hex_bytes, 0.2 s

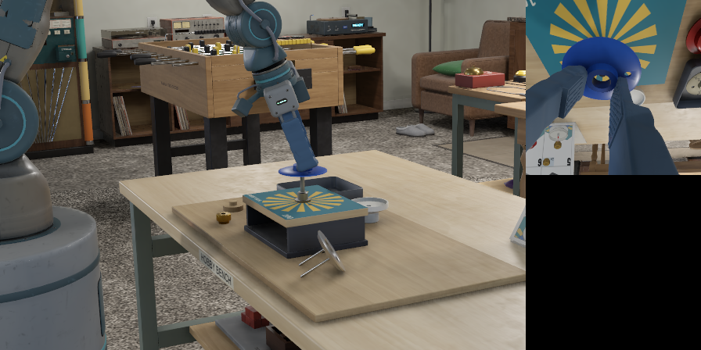R 63 308 1482, 33 94 11, -3 -11 99, 30. Camera 460, -1 22 98, 100 4 0

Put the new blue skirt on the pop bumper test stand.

8517E98FD800800800C3B
